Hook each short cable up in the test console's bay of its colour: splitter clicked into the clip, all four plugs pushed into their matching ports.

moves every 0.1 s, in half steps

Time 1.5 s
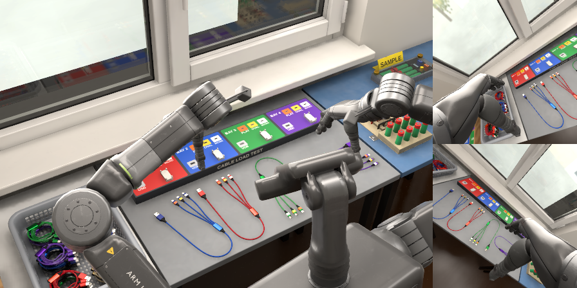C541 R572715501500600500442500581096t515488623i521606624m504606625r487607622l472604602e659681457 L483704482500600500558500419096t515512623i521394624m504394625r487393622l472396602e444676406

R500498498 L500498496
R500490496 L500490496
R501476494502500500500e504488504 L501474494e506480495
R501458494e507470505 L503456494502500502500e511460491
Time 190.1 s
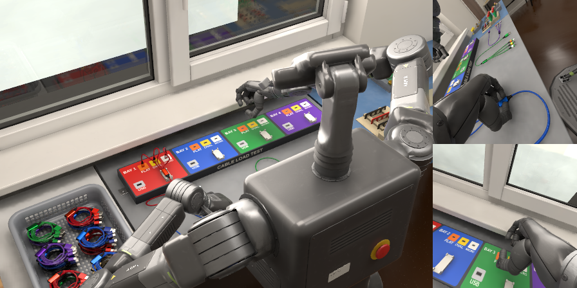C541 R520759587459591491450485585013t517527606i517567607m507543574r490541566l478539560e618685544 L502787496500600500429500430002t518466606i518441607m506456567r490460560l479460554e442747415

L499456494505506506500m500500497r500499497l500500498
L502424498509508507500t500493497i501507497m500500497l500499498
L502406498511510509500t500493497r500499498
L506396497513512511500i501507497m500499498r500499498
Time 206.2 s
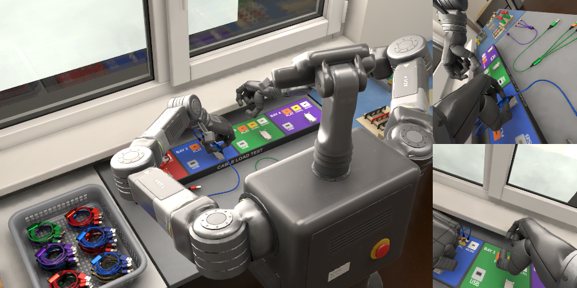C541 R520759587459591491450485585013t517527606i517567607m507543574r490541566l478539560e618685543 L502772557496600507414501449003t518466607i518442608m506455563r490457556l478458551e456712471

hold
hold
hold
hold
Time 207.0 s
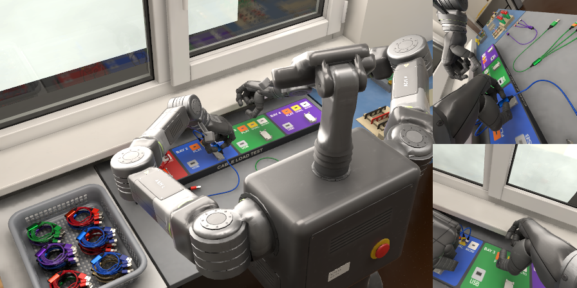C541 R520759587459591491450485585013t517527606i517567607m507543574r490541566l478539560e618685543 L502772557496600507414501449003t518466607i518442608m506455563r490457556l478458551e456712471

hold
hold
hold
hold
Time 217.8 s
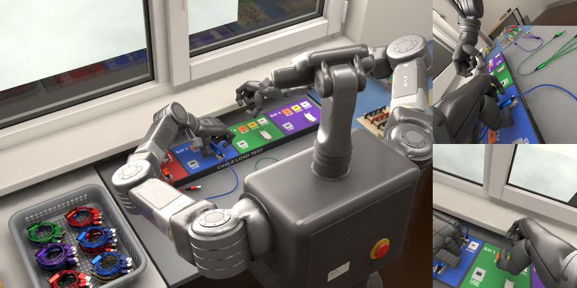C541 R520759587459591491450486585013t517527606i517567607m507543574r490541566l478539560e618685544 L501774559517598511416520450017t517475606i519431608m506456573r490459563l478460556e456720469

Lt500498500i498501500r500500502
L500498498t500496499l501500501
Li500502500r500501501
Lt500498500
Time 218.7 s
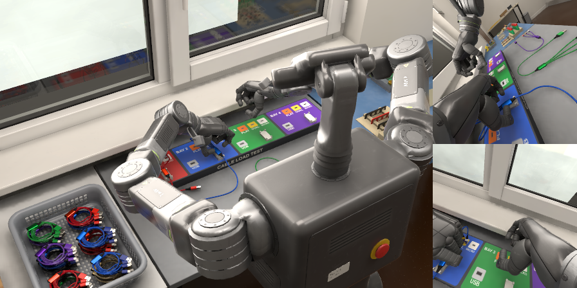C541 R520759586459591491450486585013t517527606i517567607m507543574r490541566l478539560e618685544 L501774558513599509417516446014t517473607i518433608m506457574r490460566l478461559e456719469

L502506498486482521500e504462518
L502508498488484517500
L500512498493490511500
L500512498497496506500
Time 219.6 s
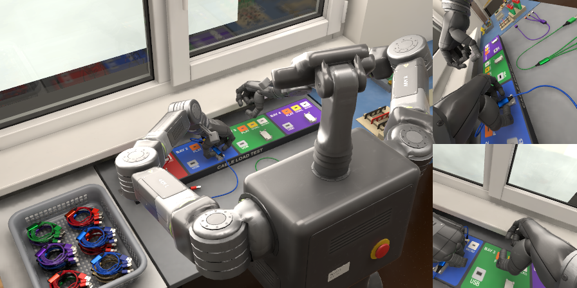C541 R520759586459591491450486585013t517527606i517567607m507543574r490541566l478539560e618685544 L501777558499600500422500437012t517472607i518434608m506457574r490460566l478461559e458713472

Lt500496500i500506500
Lt500497500i501506500
Li501506500
Lt500498500i501506500
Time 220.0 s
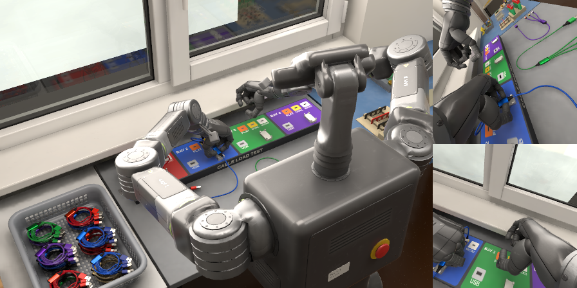C541 R520759586459591491450486585013t517527606i517567607m507543574r490541566l478539560e618685544 L501777558500600501422500437004t517468607i518442609m506457574r490460566l478461559e458713472

Lt500501499i500502499
Lt501498498i501503497m500500499r500500499l501500499
Lt501496497i501504496m500500497r500500497l501500497
hold
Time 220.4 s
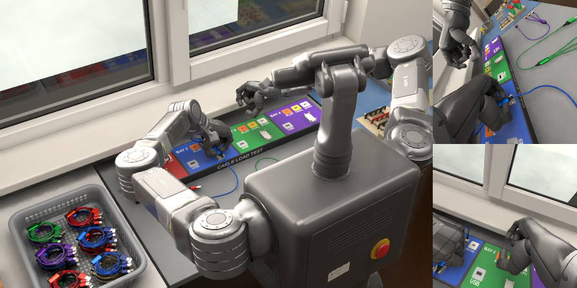C541 R520759586459591491450486585013t517527606i517567607m507543574r490541566l478539560e618685544 L501777558500600500422500437003t518467606i519443608m506457573r490460565l479461558e458713472

Li500505498m500500497r500500497
Lm500500497r500500497l501500497
Lt500498499m500500497
Lm500500497r500500497
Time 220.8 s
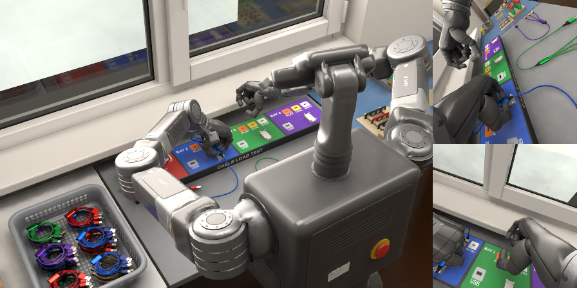C541 R520759586459591491450486585013t517527606i517567607m507543574r490541566l478539560e618685544 L501777558500600500422500437002t518466606i518443608m506457569r490460562l479461555e458713472

Lm500500497r500499497l500499498
Lt500497498i501506497m500500497
L498496498496504498500t500494497i502509495
L496496500494510497500t500493496i502510494m500499498r500499498l500499499
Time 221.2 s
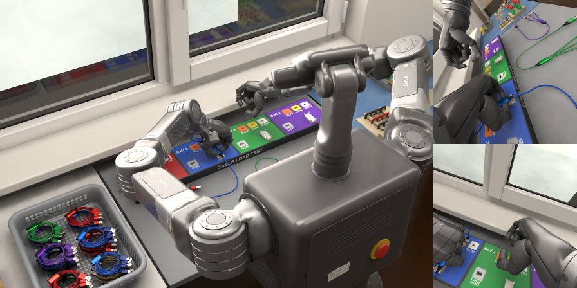C541 R520759586459591491450486585013t517527606i517567607m507543574r490541566l478539560e618685544 L501777558500600500422500438002t518466606i518443608m506456565r490460559l479460553e458713473

L496496500491514495500t500492496i502511494m500499498l500499499
L496498500493512495500l500499499
L498500498496508496500r500499499l500499499
L500502496
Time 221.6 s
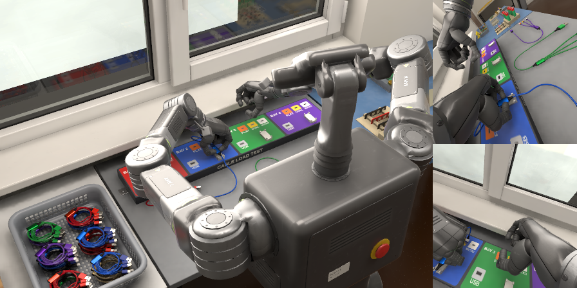C541 R520759586459591491450486585013t517527606i517567607m507543574r490541566l478539560e618685544 L501777559503600495417500444002t518466606i518444608m506456563r490459557l478459552e463714476

L498504496
L498506496m500499499r499499499
hold
hold
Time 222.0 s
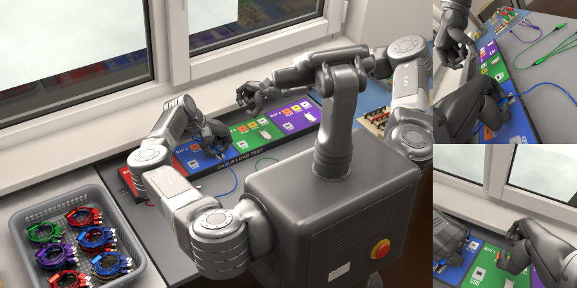C541 R520759586459591491450486585013t517527606i517567607m507543574r490541566l478539560e618685544 L501778558503600494417500445002t518466606i518443608m506455563r490458556l478458551e464715476

hold
hold
hold
hold
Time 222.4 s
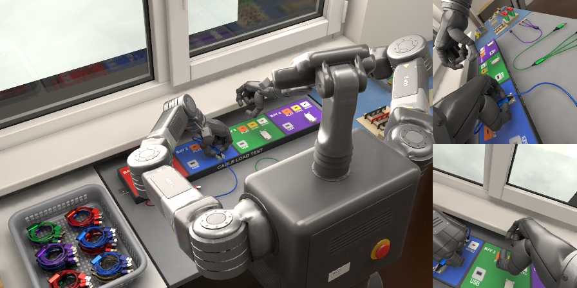C541 R520759586459591491450486585013t517527606i517567607m507543574r490541566l478539560e618685544 L501778558503600494417500445002t518466606i518444608m506455562r490458556l478458551e464715476

hold
hold
hold
hold
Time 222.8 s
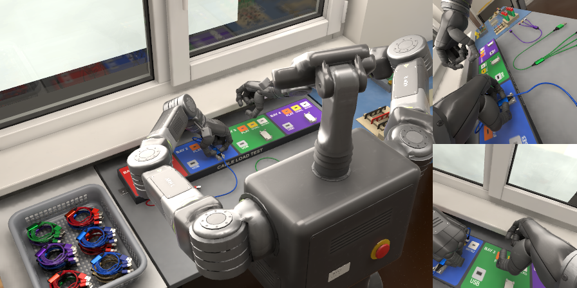C541 R520759586459591491450486585013t517527606i517567607m507543574r490541566l478539560e618685544 L501778558503600494417500445002t518466606i519444608m506455562r490458556l478458551e464715476

hold
hold
hold
hold
L500500498t500496498i501506497
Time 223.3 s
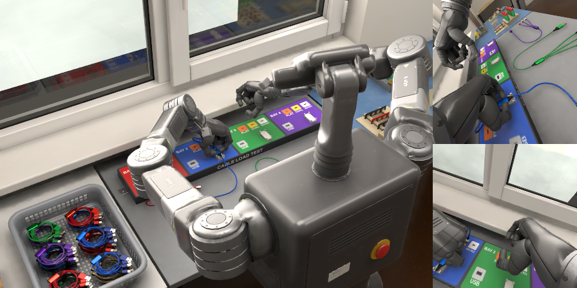C541 R520759586459591491450486585013t517527606i517567607m507543574r490541566l478539560e618685544 L501778558503600494417500445002t518466606i519444608m506455562r490458556l478458551e464715476

L502498498t500499500i500501500
Lt500501500i500499500
L502498496t500502500i500499500
Lt500503500i500498500
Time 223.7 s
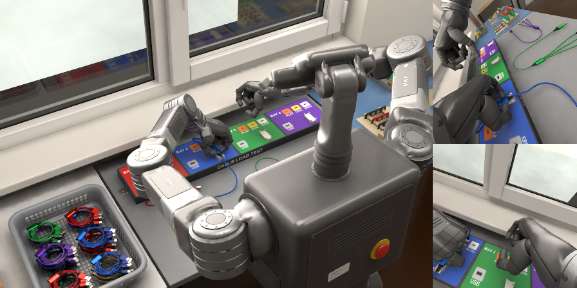C541 R520759586459591491450486585013t517527606i517567607m507543574r490541566l478539560e618685544 L501777558503600494417499444004t518467606i518442608m506455562r490458556l478458551e464715476

Lt500503500i500498500
L500492498t500506501i499492499m500501504r500502502l500501501
L500488498502500498500t500504500i499492499m500501506r500502506l500501503
L498480498513502489500t500501500i499495500r500500505l500501503
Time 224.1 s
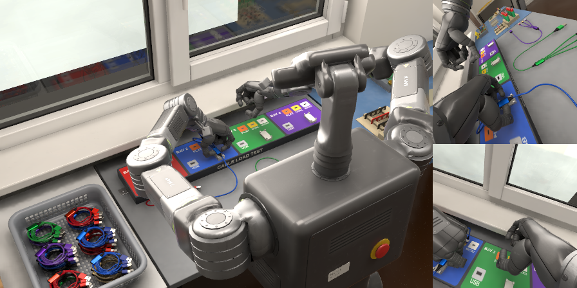C541 R520759586459591491450486585013t517527606i517567607m507543574r490541566l478539560e618685544 L501777559503600495417500445013t518473607i518435607m506456566r490459558l478459552e463714475

L496478498524506482500i500499500m500500506r500500503l501501506
L494482499524506480500t500498500m500500505r500500502l501501505
L496486498519504484500i500501500m500501505r500500502
L500492498511502491500r500500502
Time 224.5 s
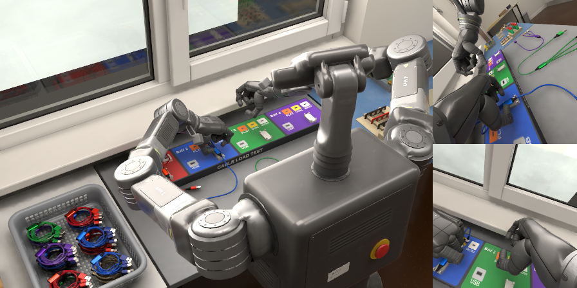C541 R520759586459591491450486585013t517527606i517567607m507543574r490541566l478539560e618685544 L501774559515599508416517448012t518472606i518434607m506456572r490459562l479460558e457719470

Lr500500502l500500501
Lm500500501r500500502
Lr500500502
hold
Lt500496500i501505500r500501501
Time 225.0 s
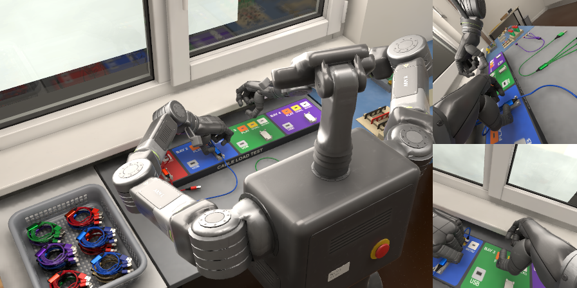C541 R520759586459591491450486585013t517527606i517567607m507543574r490541566l478539560e618685544 L501773559517598511416521450010t518471607i517435608m506457574r490459566l478460559e457720469

Lt500495500
Li501505500
Li500505500
Li500505500
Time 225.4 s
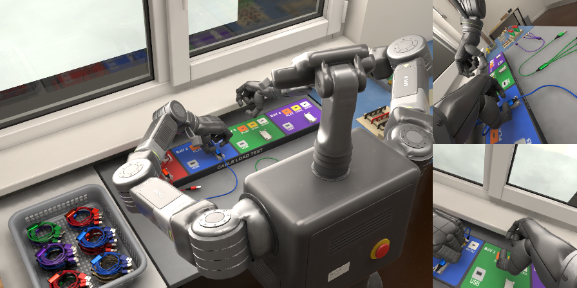C541 R520759586459591491450486585013t517527606i517567607m507543574r490541566l478539560e618685544 L501773559517598511416521449002t518466607i518441608m506457574r490460566l478460559e457720469

Lt500499500i500505500
Lt500498500i501505500
Lt500497500i501505500
Lt500497500i501504500
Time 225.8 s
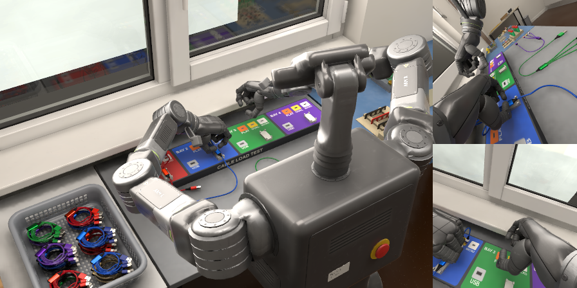C541 R520759586459591491450486585013t517527606i517567607m507543574r490541566l478539560e618685544 L501773559517598511416521449000t518464607i519447608m506457574r490460566l478460559e457720469

Lt500497500
Lt500497500
Lt500496500
Lt500495500
Lt500497498i500504498
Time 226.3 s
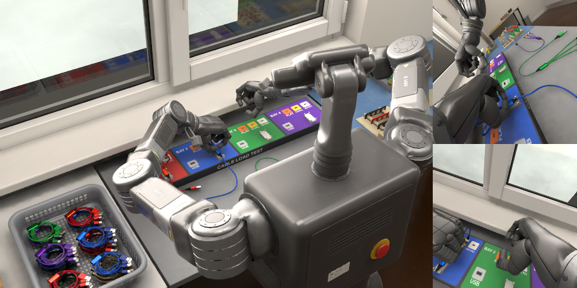C541 R520759586459591491450486585013t517527606i517567607m507543574r490541566l478539560e618685544 L501773559517598511416521450000t517460607i520448609m506457574r490460566l478460559e457720469

Lt501493495i501508495m500500497r500500497l501500497
Lt500498498i500504498
L500502496m500500497r500500497
L501506494m500500497r500500497l500500498
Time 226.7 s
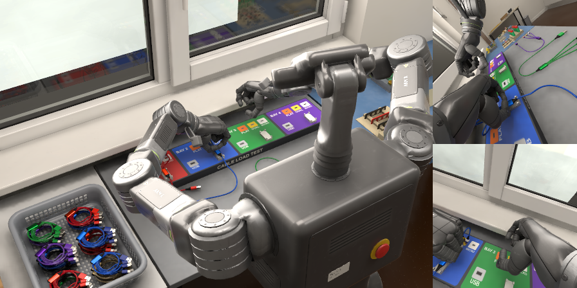C541 R520759586459591491450486585013t517527606i517567607m507543574r490541566l478539560e618685544 L501773559517598511416521450000t517460606i519449608m506457571r490460563l479460556e457720469

L501508494t501498499i501502499m500500497r500499498
L500506496m500500497r500499498
L500504498t501499499r500499499
L500504498i500501498r500499499
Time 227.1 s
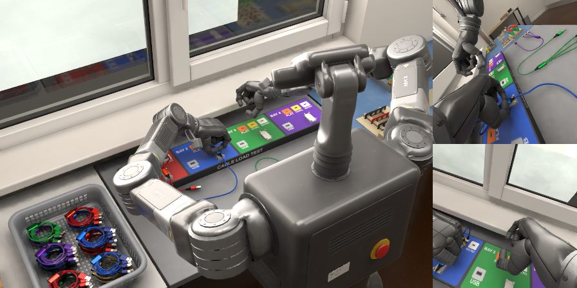C541 R520759586459591491450486585013t517527606i517567607m507543574r490541566l478539560e618685544 L501775559517598511416521449000t518460606i520449608m506457568r490459561l479460555e457721469

L500504496
L500506496i500501499
Lt501494496i501506496m500500501
Lt503482488i504517487
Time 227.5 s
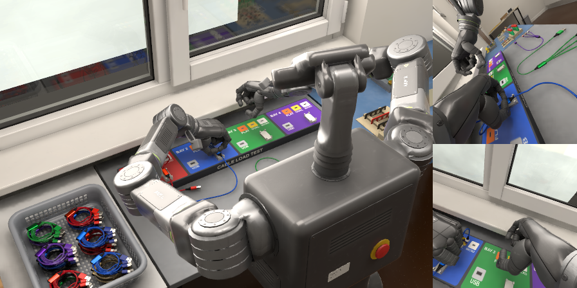C541 R520759586459591491450486585013t517527606i517567607m507543574r490541566l478539560e618685544 L501776559517598511416521449000t518460605i520448607m506457568r490459560l479460555e458721469

Lt505474478i506525476m500499499r500499499l500499499
Lt505477482i506522481m500500497r500499497l501499498
Lt504481486i505518485m500500497
L500498498t503485489i504514488m500500497r500499497l500499498
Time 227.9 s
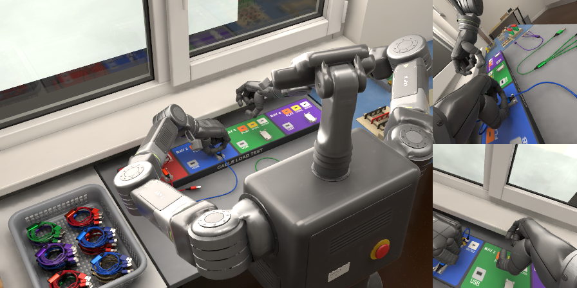C541 R520759586459591491450486585013t517527606i517567607m507543574r490541566l478539560e618685544 L501776559517598511416521449000t517459605i519450607m507456566r490458558l479459553e458721469

L502494498t505476480i506522479m500500497l500500498
Lt506473476i507524475r500499497l500500498
L502496498m500499498l500499498
L500502498i507525475r499499499l500499499
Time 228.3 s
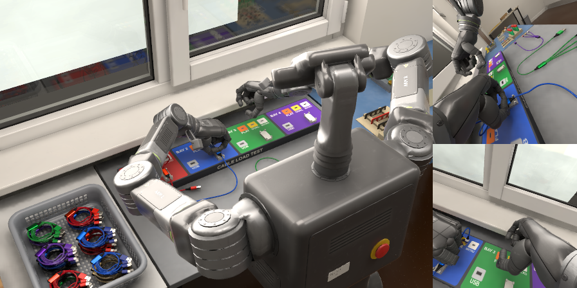C541 R520759586459591491450486585013t517527606i517567607m507543574r490541566l478539560e618685544 L501775559517598511416520450000t517458605i519449607m507456563r490457555l478458550e458721469

L500506496
L498512496t506473476
L497518494i507526475e506504501
L495528492e506506501
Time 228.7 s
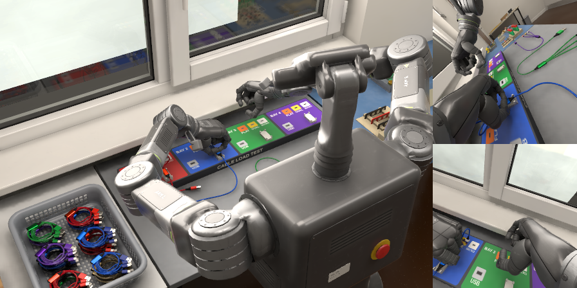C541 R520759586459591491450486585013t517527606i517567607m507543574r490541566l478539560e618685544 L501776559518598512416521450000t517458604i519449607m507455562r490457555l478458550e458721469

L495536490t506473477
L495540490
Li507528476
Lt506475479i507528477
